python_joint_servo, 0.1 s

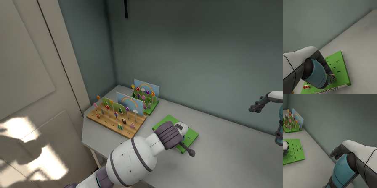R joints 15 90 10 133 67 -67 48, 546 -391 323, 0 0 -100, 100 0 0, 119, tips 21 -14 152, 30 130 154, 6 130 155. L joints 45 13 -50 112 7 -77 29, 616 -136 57, 13 -5 -99, -88 45 -14, 0, tips 22 -50 153, 25 -68 155, 9 -55 79. Torso joints 502. Base. Head 7 37. Camera 187 11 684, 79 10 -61, 13 -99 0
right.servo_j([0.270, 1.573, 0.169, 2.329, 1.168, -1.177, 0.842])
right.gripper.move(0.119)
right.move_thumb(0.021, -0.014, 0.152)
right.move_index(0.030, 0.130, 0.154)
right.move_middle(0.006, 0.130, 0.155)
left.servo_j([0.788, 0.225, -0.870, 1.957, 0.122, -1.350, 0.510])
left.gripper.move(0.000)
left.move_thumb(0.022, -0.050, 0.153)
left.move_index(0.025, -0.068, 0.155)
left.move_middle(0.009, -0.055, 0.079)
torso.move(0.502)
base.move(0.000, 0.000, 0.000)
head.move(0.127, 0.652)

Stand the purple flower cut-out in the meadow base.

right.servo_j([0.270, 1.575, 0.168, 2.329, 1.168, -1.175, 0.842])
left.servo_j([0.783, 0.225, -0.872, 1.951, 0.114, -1.341, 0.512])
left.move_thumb(0.024, -0.061, 0.149)
left.move_index(0.026, -0.057, 0.151)
left.move_middle(0.009, -0.055, 0.078)
